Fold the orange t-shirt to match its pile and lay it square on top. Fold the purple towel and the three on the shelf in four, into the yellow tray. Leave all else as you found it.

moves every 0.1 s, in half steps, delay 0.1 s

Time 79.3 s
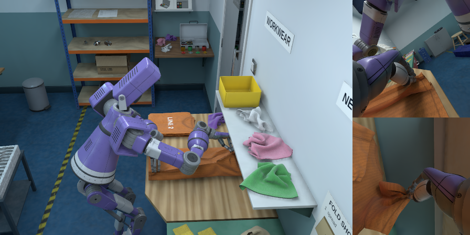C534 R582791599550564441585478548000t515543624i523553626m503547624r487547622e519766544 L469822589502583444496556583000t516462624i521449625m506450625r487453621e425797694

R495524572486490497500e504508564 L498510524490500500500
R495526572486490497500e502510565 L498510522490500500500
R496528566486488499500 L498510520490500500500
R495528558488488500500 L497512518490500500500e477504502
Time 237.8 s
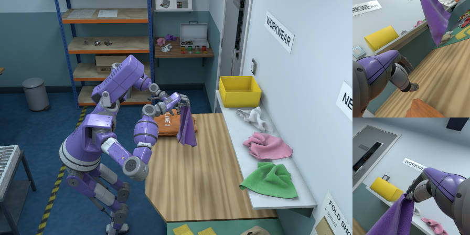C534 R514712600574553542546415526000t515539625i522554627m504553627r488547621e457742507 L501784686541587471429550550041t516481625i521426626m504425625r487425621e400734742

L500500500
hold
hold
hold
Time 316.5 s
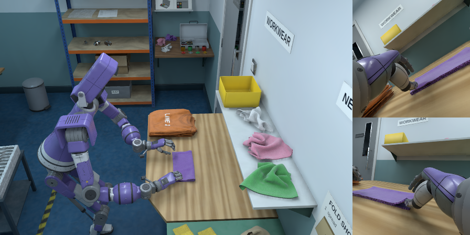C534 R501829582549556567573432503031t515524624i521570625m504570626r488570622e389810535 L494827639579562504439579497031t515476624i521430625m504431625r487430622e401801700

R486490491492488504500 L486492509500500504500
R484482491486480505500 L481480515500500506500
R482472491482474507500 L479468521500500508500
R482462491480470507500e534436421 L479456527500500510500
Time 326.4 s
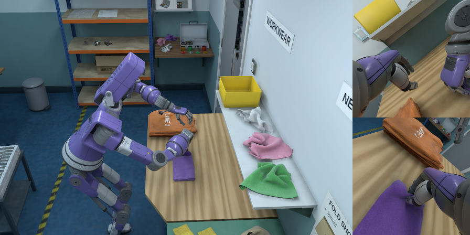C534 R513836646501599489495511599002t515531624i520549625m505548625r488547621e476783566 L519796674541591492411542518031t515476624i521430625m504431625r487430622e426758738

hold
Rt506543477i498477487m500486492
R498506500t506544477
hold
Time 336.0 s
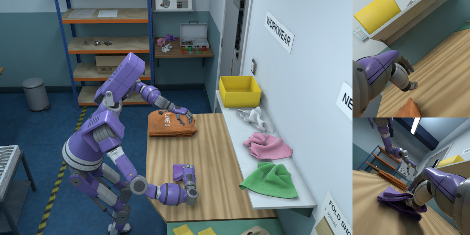C534 R516826588496560580497420560022t515528624i521565625m504564625r487566621e454796534 L519796674541591492411542518031t515476624i521430625m504431625r487430622e426758738

R500504498t500504500i500495500m500495500r500495500
R500504498t500504500i500495500m500494500r500495500
R500504498t500504500i500495500m500494500r500495500
R500504498t500505500i500495500m500494500r500495500
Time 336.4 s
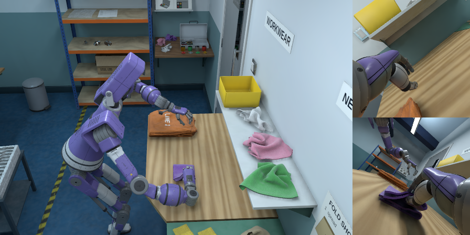C534 R516827588496560580497420560009t515533624i521558625m504557626r487559621e454796535 L519796674541591492411542518031t515476624i521430625m504431625r487430622e426758738

R500506498t500505500i500494500m500494500r500495500
Rt500506499i500494499m500494499r500495500
Rt500508499i500492498m500494499r500495500
Rt501512497m501495498r500494500
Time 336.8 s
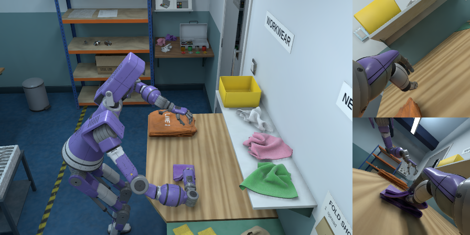C534 R516828587496560580497420560003t515534625i521554626m503552627r487553622e454796535 L519796674541591492411542518031t515476624i521430625m504431625r487430622e426758738

Rt502528489i498484493m501491495
Rt505542478i497474488m502486492
Rt506545475i498472486m502485491
R500500506
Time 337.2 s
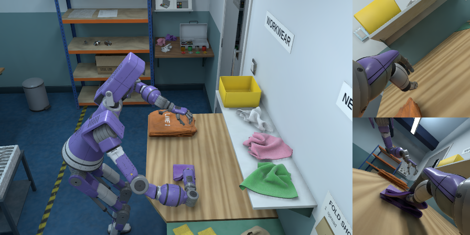C534 R516828587496560580497420560000t514536625i519552626m503550626r487547622e454796535 L519796674541591492411542518031t515476624i521430625m504431625r487430622e426758738

R499500510
R499502514
R499502516t506545475i497472486m503485492
R497502516
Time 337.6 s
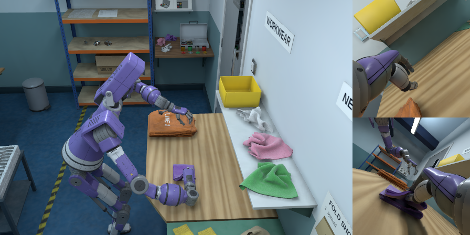C534 R516828589496560580497420560000t516536625i521552626m503549626r487547622e454796536 L519796674541591492411542518031t515476624i521430625m504431625r487430622e426758738

R497502512
R500502506
hold
hold
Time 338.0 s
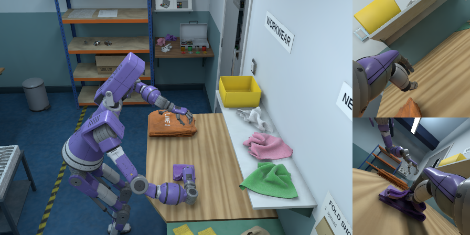C534 R516829592496560580497420560000t516536625i521551626m503548626r487547622e454797536 L519796674541591492411542518031t515476624i521430625m504431625r487430622e426758738

hold
R500498500
R500496500t504537481i498480490m502492494r500504501
R500496500t501514494i499498497m501506498r500512501
R500496500t500492499i500514500m501519501r500523502
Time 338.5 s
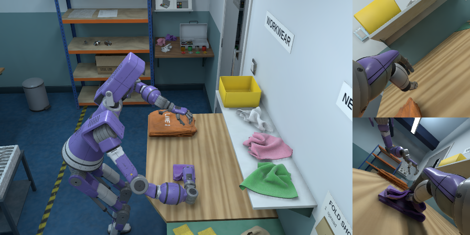C534 R516828592496560580497420560000t516537625i521553626m502550626r487549622e454797536 L519796674541591492411542518031t515476624i521430625m504431625r487430622e426758738

R500496500t499486500i500514499m502514500r500517500
R500494502t499483500i500516499m502516499r500508498e502494492
R500494502t500491500i500508499m501507499r500503498e502494492
R500494500t500498500i500502500m500503500e500498496
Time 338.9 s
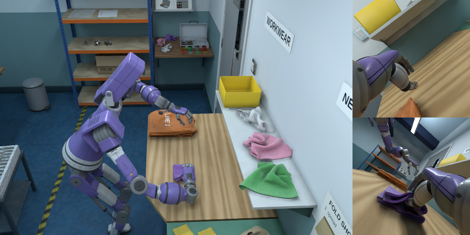C534 R516827592496560580497420560030t515524624i521569625m505569625r487568622e453797536 L519796674541591492411542518031t515476624i521430625m504431625r487430622e426758738

R500496500
R500496502
Rt500501500
hold
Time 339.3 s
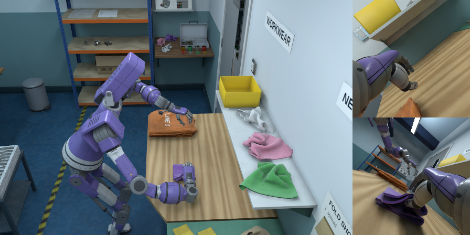C534 R516826592496560580497420560031t515524624i521569625m504570625r487570621e453796535 L519796674541591492411542518031t515476624i521430625m504431625r487430622e426758738

hold
R501492490498500500500
R501482478496500500500
R502474468494500500500
R502468464492500500500
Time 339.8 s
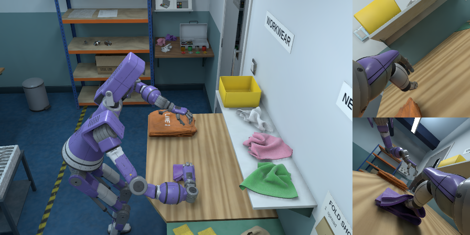C534 R516824589496562578497421562030t515524624i521569625m504569625r487570621e453796533 L519796674541591492411542518031t515476624i521430625m504431625r487430622e426758738

R502466460490506499500
R502464456490512501500
R500462454488516501500
R502460454486518501500
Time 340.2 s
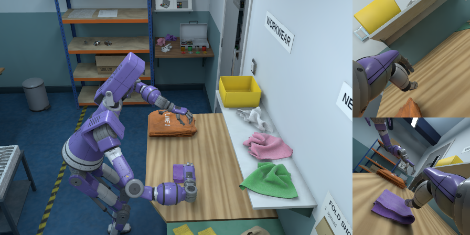C534 R517817580500567574501426567030t515524624i521569625m504569625r487570621e449793525 L519796674541591492411542518031t515476624i521430625m504431625r487430622e426758738

R505458452486520501500e469470444
R506460454486520503500
R506464456486518503500
R508468462488518501500
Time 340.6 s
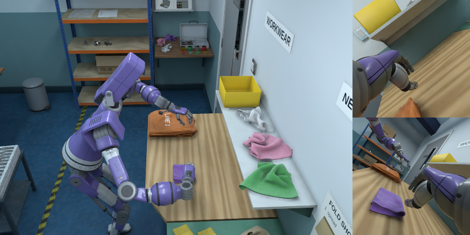C534 R518810571508574566511433574030t515524624i521569625m504569625r487570621e443787514 L519796674541591492411542518031t515476624i521430625m504431625r487430622e426758738

R508472466488516499500
R508476470490514501500
R505480474492512502500
R505484480494510500500
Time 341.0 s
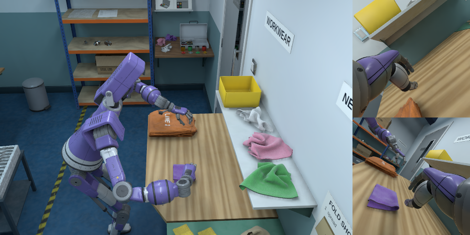C534 R520804563515581557522441578030t515524624i521569625m504569625r487570621e439782508 L519796674541591492411542518031t515476624i521430625m504431625r487430622e426758738

R503492490496506500500
hold
hold
hold
L497500486t500507500i500494500m500493500r500493500
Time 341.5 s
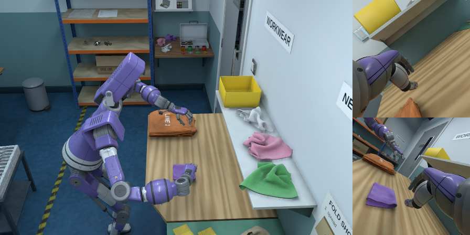C534 R520802561517582555524443578030t515524624i521569625m504569625r487570621e437779506 L519796674541591492411542518031t515476624i521430625m504431625r487430622e426758738

L495502474500498502500t500510500i500490500m500490500r500490500
L494504462
L492506458500498504500
L491508449500496504500
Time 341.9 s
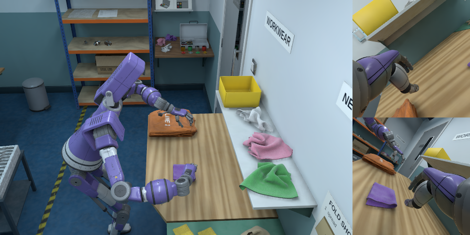C534 R520802561517582555524443578030t515524624i521569625m504569625r487570621e437779506 L518796668541591492411541518049t515485624i521421625m504421625r487421622e428760736

L491510445502496504500
L489512439502496504500
L487514435502496504500
L488518431500496504500e548540454
